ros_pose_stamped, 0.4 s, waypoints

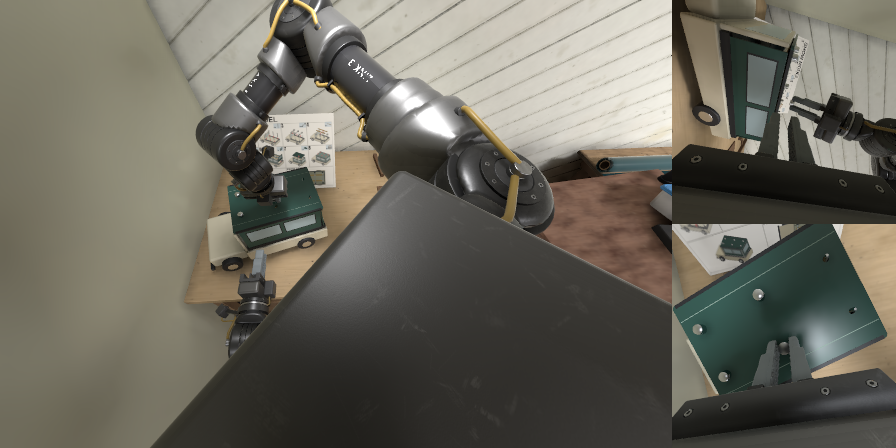R 510 -284 245, 24 -27 -93, -74 -67 0, 15. L 413 -136 216, 67 -74 -7, 6 -3 100, 13. Base. Head -52 57. Camera 93 -56 788, 33 -42 -84, -79 -62 0
right_pose: {position: {x: 0.5101, y: -0.2844, z: 0.2448}, orientation: {x: 0.898, y: -0.400, z: 0.168, w: 0.076}}
right_gripper: {position: 0.0151}
left_pose: {position: {x: 0.4130, y: -0.1361, z: 0.2165}, orientation: {x: 0.678, y: 0.271, z: 0.238, w: 0.640}}
left_gripper: {position: 0.0127}
base: {forward: 0.0000, left: 0.0000, turn_left: 0.000}
head: {pan: -0.908, tilt: 1.003}

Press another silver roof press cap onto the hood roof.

right_pose: {position: {x: 0.5111, y: -0.2846, z: 0.2336}, orientation: {x: 0.898, y: -0.401, z: 0.168, w: 0.076}}
right_gripper: {position: 0.0000}
left_pose: {position: {x: 0.4132, y: -0.1358, z: 0.2165}, orientation: {x: 0.678, y: 0.272, z: 0.238, w: 0.640}}
head: {pan: -0.906, tilt: 1.002}
